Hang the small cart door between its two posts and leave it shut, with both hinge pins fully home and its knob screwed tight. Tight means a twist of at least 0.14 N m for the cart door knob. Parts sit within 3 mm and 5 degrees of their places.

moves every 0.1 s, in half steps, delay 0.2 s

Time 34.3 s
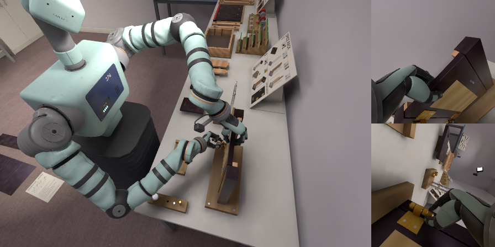C552 R529669352586551496504501600007t512526604i513552606m505538553e435654286 L530625327498600500403498526017t513472604i518443605m504443605e492569406

Rm500498507 Lt500508500i500497500m500497500
Rt500498501m500499506 Lt500503500i500501500
Rm500500504
R496496503m500500502 L496494503
R486488502m500500502 L496482503
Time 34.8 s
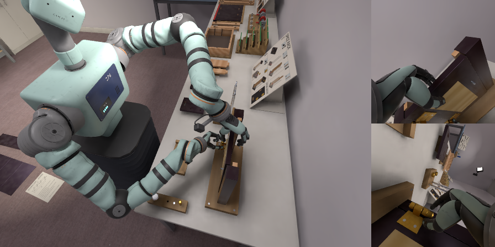C552 R529669352586551496504501600016t513519604i513560605m505536560e435654286 L530625327498600500403498526036t513485605i518436605m504436605e492569406

R474480502 L498468502
R461476498 L498454502
R451474488500498500500 L497446509
R439478463500492500500 L497454533
R431486436500488500500e442474418 L499466557
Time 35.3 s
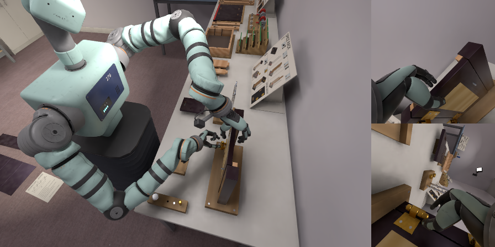C552 R523665351586551496504501600017t512519605i513560605m505536562e430655283 L530618327498600500403498526036t513485605i518437605m504436605e491564407

R429492424500486500500 L500478575500498500500e512486573
R429494422500484500500 L500486585
R430498420500484500500 L500490589
R432502420500484500500 L498492589
R436508417500484500500e436404429 L498492589
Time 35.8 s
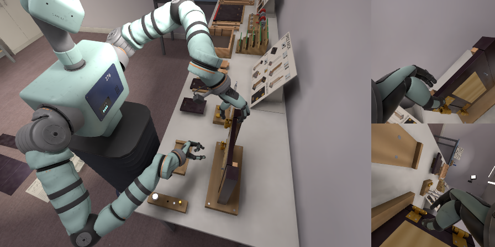C552 R504663333586551507492501600017t512519605i513560605m505536562e412641258 L530611345499600499403499525036t513485605i518437605m504436605e493559427

R439514413500484500500e428432455 L500490589502498500500
R445518410500486500500e418476481 L500490589
R449524411500486500500e417508499 L500492587
R449528413502484498500e428514508 L500492587500500500500
R454528414502484498500e443510509 L499492583
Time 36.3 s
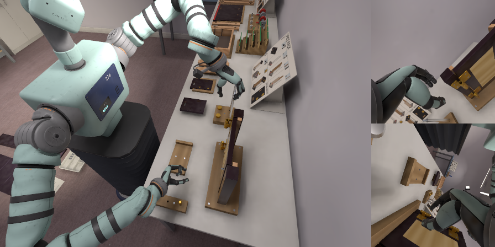C552 R487667310584551519477501597017t512519605i513560605m505536562e391628248 L531609369499600500403500525036t513485605i518437605m504436605e490557450

R462526425500488498500e458518513 L500492573
R470520440500492500500e470526517 L501494559
R482512464500496500500 L499496533
L500496510
hold
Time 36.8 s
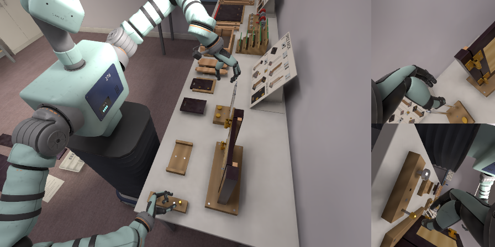C552 R476674291581550530466500594017t512519605i513560605m505536562e380632251 L531608388500600499403500525036t513485605i518437605m504436605e484558465

hold
hold
hold
hold
R505504503
R511514506
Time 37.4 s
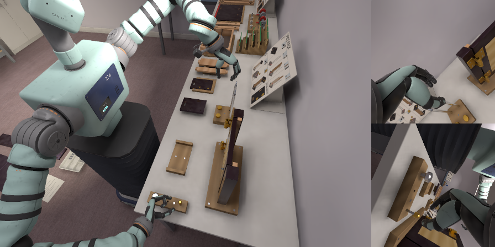C552 R476674290582550530466500594017t512519605i513560605m505536562e380632251 L531608388499600500403500525036t513485605i518437605m504436605e484558465

R518520509
R520522509
R518520509
R515512508
R511506506
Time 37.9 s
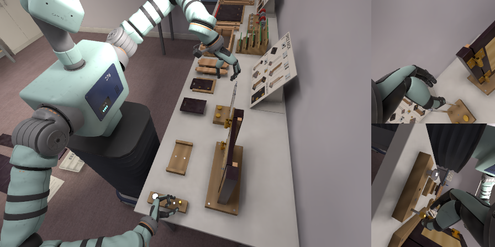C552 R480680292582550530466500594017t512519605i513560605m505536562e384638254 L531608388499600500403499525036t513485605i518437605m504436605e484558465

R507504505
R503500504
hold
hold
Rt500504500i500497500
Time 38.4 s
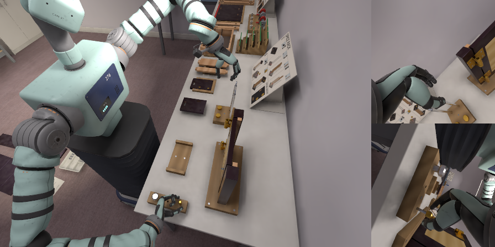C552 R483682293582550530466500594017t512519605i513560605m505536562e387639254 L531608388499600500403500525036t513485605i518437605m504436605e484558465

Rt500506500i500494500
Rt500506500
Rt500505500i500494500
Rt500505500i500494500
Rt500505500i501494500
Rt500505500i501494500
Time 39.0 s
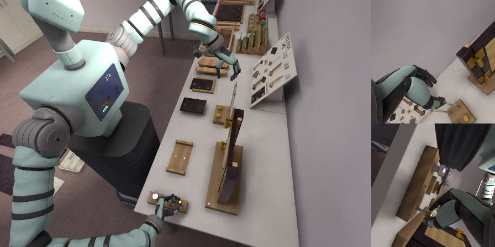C552 R483682293582550530466500594007t513525605i513553606m505536562e387639254 L531608388499600500403500525036t513485605i518437605m504436605e484558465

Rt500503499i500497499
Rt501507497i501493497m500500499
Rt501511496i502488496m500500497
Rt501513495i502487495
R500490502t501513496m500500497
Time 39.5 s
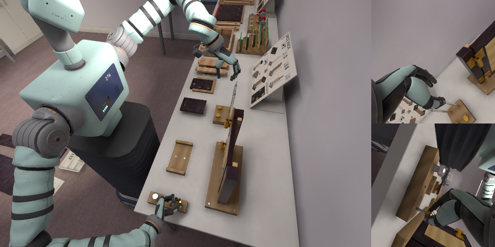C552 R483682293582550530466500594003t513528605i513549605m505536562e387639254 L531608388499600500403500525036t513485605i518437605m504436605e484558465

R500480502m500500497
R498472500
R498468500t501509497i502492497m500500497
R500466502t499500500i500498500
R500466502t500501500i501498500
